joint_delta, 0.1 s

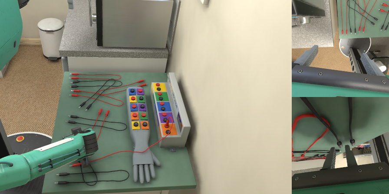R joints 66 47 -100 99 124 -60 82, 428 -126 27, -48 60 -64, -77 -63 -1, 25. L joints 116 78 -79 138 -58 109 -114, 320 328 411, 0 0 -100, 0 -100 0, 110. Torso joints 679. Camera 731 -821 931, -3 74 -67, 99 12 10

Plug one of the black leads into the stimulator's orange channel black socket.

R491494498494495509496500
